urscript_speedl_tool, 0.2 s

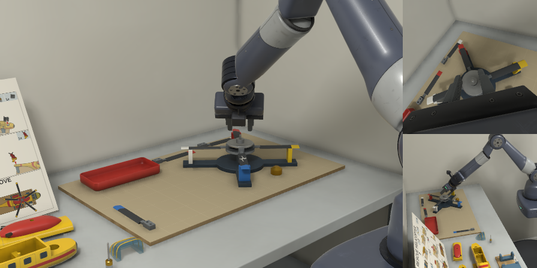R 92 420 1364, 7 71 70, 99 1 -10, 37. Base. Camera 533, 0 31 95, 100 1 0

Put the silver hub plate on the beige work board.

speedl(in_tool([-0.024, 0.000, 0.022, 0.00, 0.00, 0.00]), a=5)
rq_move(168)
set_base([0.000, 0.000, 0.00])
